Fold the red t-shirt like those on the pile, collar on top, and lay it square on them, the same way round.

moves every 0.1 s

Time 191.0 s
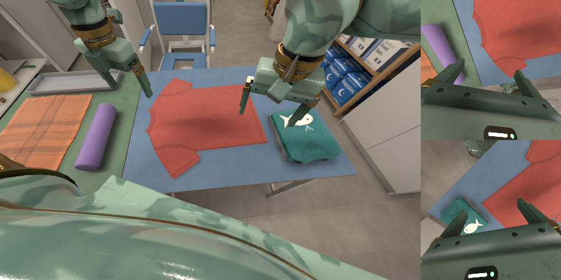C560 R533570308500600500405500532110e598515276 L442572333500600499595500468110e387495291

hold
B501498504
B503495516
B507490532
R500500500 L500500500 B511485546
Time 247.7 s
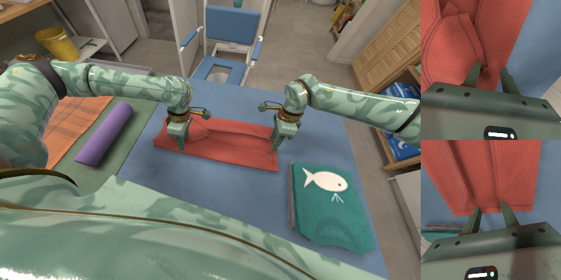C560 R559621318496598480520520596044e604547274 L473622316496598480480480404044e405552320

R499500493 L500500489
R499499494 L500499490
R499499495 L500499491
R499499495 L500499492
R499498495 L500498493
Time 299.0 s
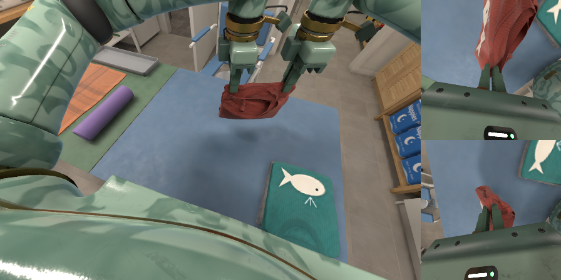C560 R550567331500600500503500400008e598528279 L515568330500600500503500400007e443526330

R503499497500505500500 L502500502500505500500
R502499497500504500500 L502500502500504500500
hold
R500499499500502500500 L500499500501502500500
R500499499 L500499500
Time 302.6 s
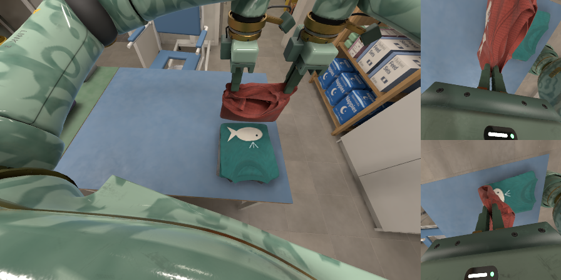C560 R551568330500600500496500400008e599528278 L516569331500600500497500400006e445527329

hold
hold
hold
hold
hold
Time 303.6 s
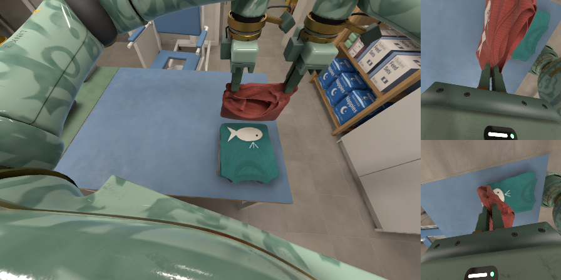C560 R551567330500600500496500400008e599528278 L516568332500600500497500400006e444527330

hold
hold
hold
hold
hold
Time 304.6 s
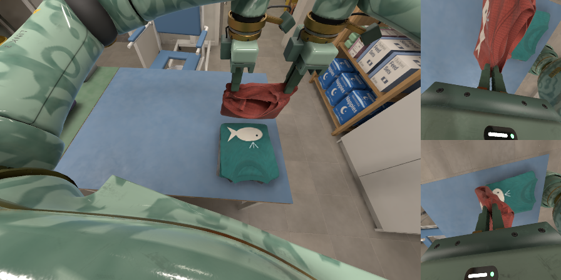C560 R551567330500600500496500400008e599528278 L516568332500600500497500400006e444527330

hold
hold
hold
hold
hold
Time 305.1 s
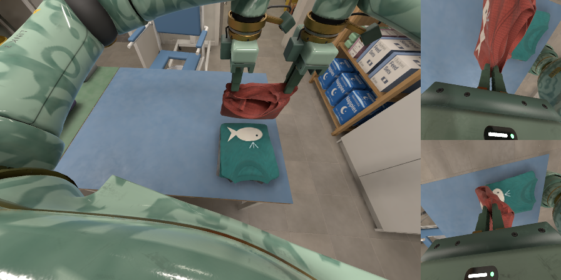C560 R551567330500600500496500400008e599528278 L516568332500600500497500400006e444527330

hold
hold
hold
hold
hold
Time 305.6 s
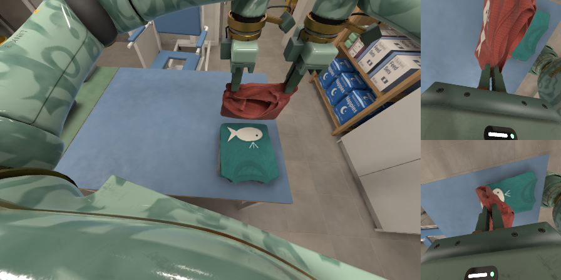C560 R551567330500600500496500400008e599528278 L516568332500600500497500400006e444527330

hold
hold
hold
hold
hold
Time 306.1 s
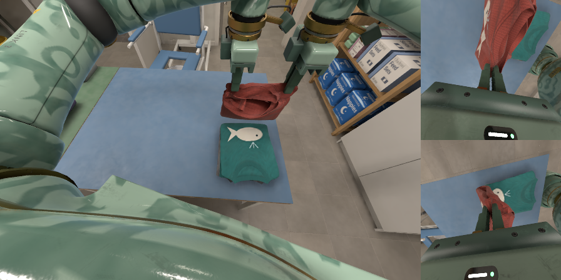C560 R551567330500600500496500400008e599528278 L516568332500600500497500400006e444527330

hold
hold
hold
hold
hold
hold
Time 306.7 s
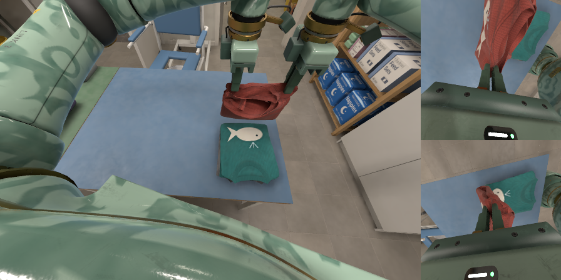C560 R551567330500600500496500400008e599528278 L516568332500600500497500400006e444527330

hold
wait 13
R500500497 L500500497
R499501495 L499501494
R499502493 L499502493
R499503493 L499503493
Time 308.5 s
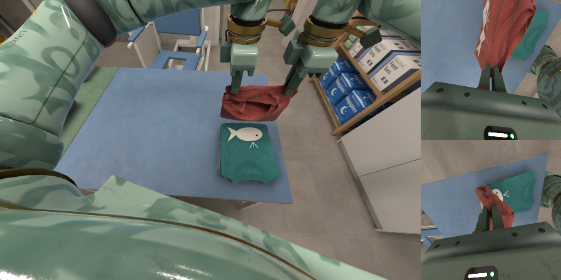C560 R551568328500600500496500400008e600529278 L515569329500600500497500400006e444527330

R500504493 L499504493
R500504493 L499505493
R499505492 L499506493
R499507493500500500500 L499507493
R500509494 L499509493
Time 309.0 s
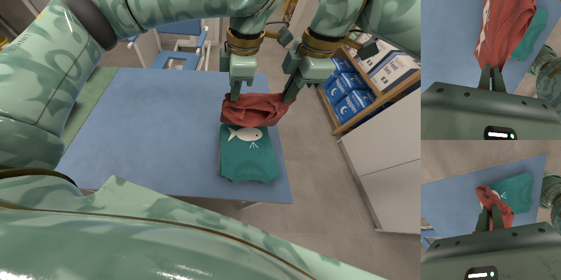C560 R551572325500600500496500400008e602531276 L515573326500600500497500400006e444529330

R500510495 L500510494
R499512496 L500512496
R499514496 L499514497
R500516496 L499516497
R500516496 L500516496
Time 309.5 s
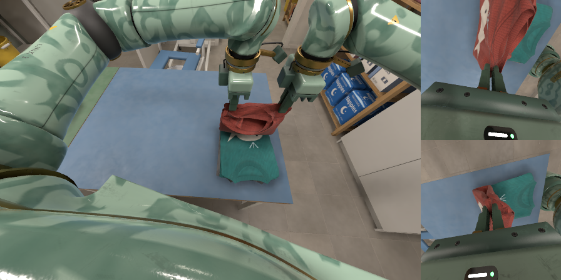C560 R550580323500600500496500400008e604536275 L515581324500600500497500400006e443534330

R500515494 L500515494
R500514491 L499514491
R499512488 L499513488
R499511486 L499512487e503511499
R500511485 L499511485
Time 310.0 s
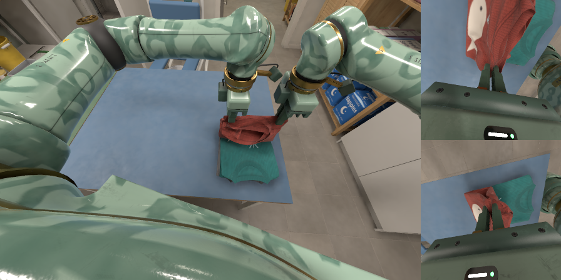C560 R550587317500600500496500400008e606542273 L515588319500600500497500400006e444540330

R500512485 L500511485
R499512486 L500512486
R499512487 L499512487
R499512488 L499513488
R500513489 L499513489
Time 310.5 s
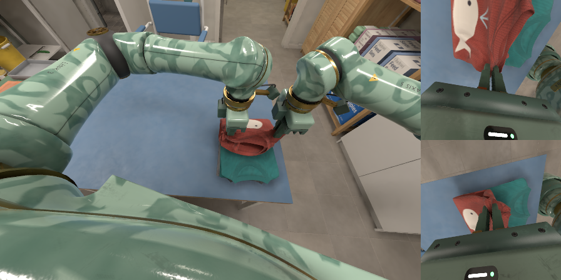C560 R550594311500600500496500400008e609547269 L515595312500600500497500400006e445544330

R500513490 L500512490
R499512490 L500512491
R499511491 L499512491
R500511492 L499512492
R500511492 L499511493
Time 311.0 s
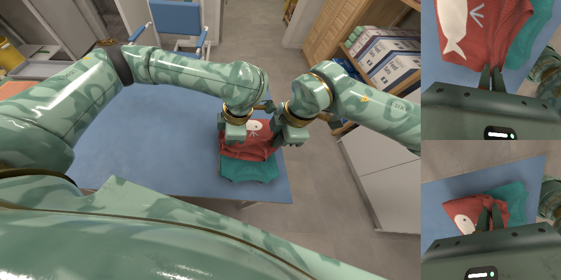C560 R550601306500600500496500400008e610552267 L514602307500600500497500400006e445549329

R500510493 L500509494
R499509494 L500509494
R499507495 L500508494
R500504497 L499505496e501507499
Le500505499
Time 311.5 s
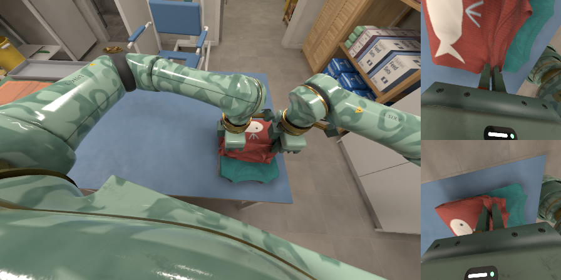C560 R550605304500600500496500400008e611555265 L514606304500600500497500400006e446552329

hold
L500499500
hold
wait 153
R500499497 L500500497
R501499494 L500499494
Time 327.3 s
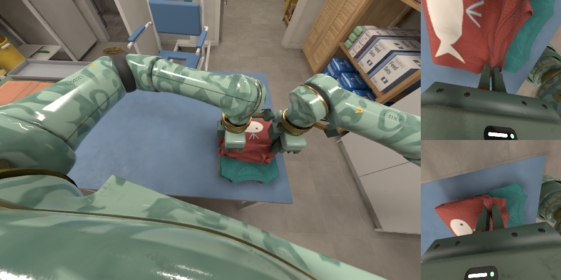C560 R550605303500600500496500400008e611555265 L514606304500600500497500400006e446553328

R502499492 L500498492
R502499492 L500499492
R501499492 L500499492
R501499492499499500500 L500499492
R501499493 L500499493
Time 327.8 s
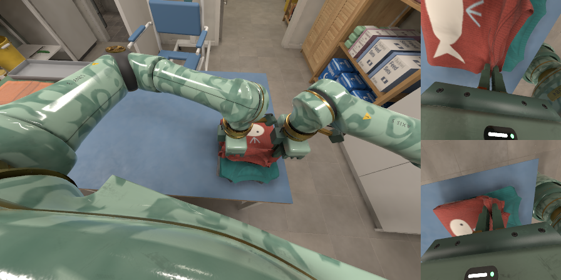C560 R551605299500600500497500400008e613555263 L515606300500600500497500400006e448552328

R501499495 L500500495499500501500
R500501497 L500501497
R500504499 L500503499
R500507499 L499508499
R500510499 L499511499
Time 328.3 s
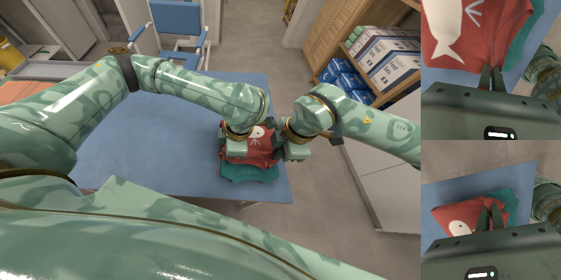C560 R551606298500600499497499400008e614556262 L515607299500600499497499400006e449553328

R500511500 L500511500
R500510500 L500510500
R500508500 L500509501
R500507501 L499508501
R500507502 L499507502
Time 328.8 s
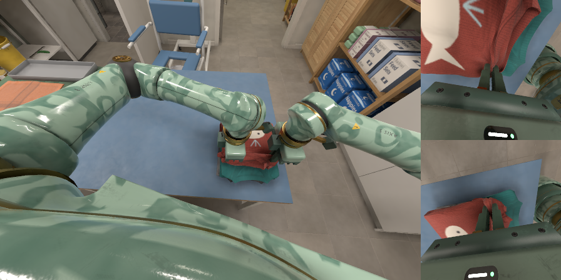C560 R551611298500600499497499400008e613559262 L515612299500600499497499400006e448557328

R501507503 L500507503
R501506503 L500508503
R501506503 L499508504
L499508504
R501505503
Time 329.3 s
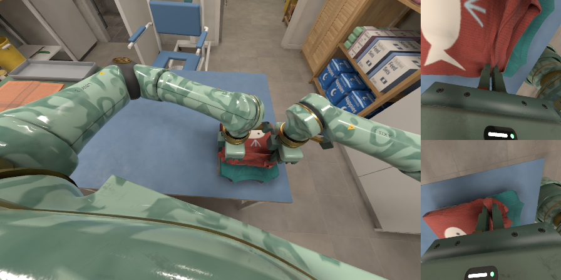C560 R551613299500600499497499400008e613560262 L515613300500600499497499400007e448558328

hold
hold
hold
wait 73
R501502503499500500500 L499505503499500501500
R501499503497501500500 L499503503498500501500
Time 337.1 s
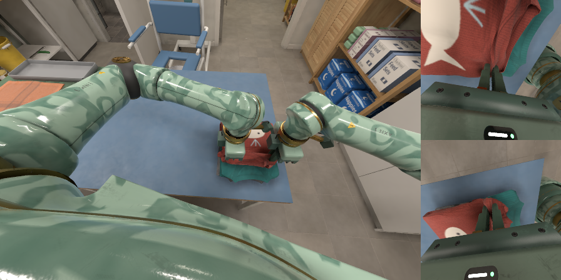C560 R551612299500600498497498400008e613559262 L515612300500600498496498400006e448557328

R501496503496501501500 L499500503496499500500e496505499
R501493502496500501500 L499497503495499500500
R501492502495500500500 L499495502495500501500
R501491502494500500500 L499493502494500501500
R501492501491501500500 L499493502492500500500
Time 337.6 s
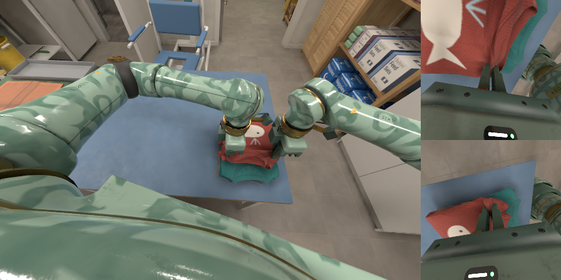C560 R551608300499599488497488401008e611556264 L515609301499599488497488401006e446557327

R500492501489501500500 L499493501489500500500
R500493500487500500500 L499494500487500501500
R501494500486500500500 L499494500486500501500
R500494501486500500500 L500494500486500501500
R500494501487500501500 L500494501487500501500
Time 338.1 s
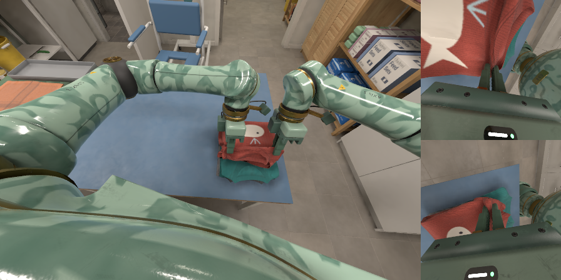C560 R551604300498593463497463407008e606552271 L515606301498593464498463407006e444557327

R500495501488500501500 L499495501488500500500
R500496500489500500500 L499496501489500500500
R500497501491500500500 L500497501491500500500
R501498501493500500500 L500498500493501500500
R501499500496500500500 L500499499496501500500
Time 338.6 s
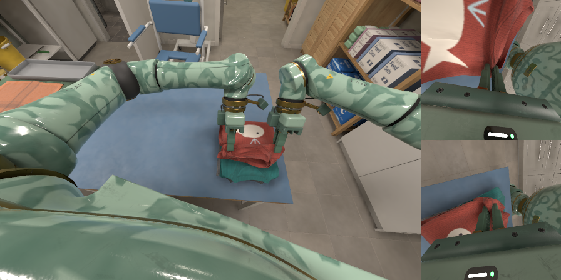C560 R551603301498585448497448415007e601549276 L515604302498585448497448415006e443558327

L500500499498500500500
hold
L499500500
hold
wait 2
L499501499500500501500
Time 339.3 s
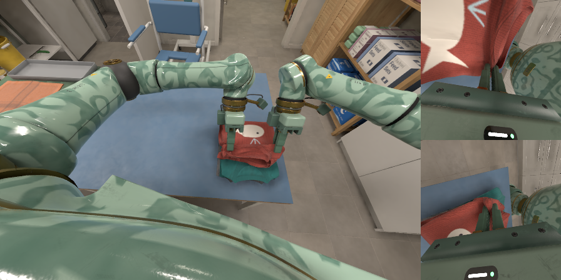C560 R551603301498585448497448415007e601549276 L515604302498585447497447415006e443558327

hold
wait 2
R500501500 L500501500
R500503500 L500502500
R500504500499500499500 L499504500
R500505500 L499505500
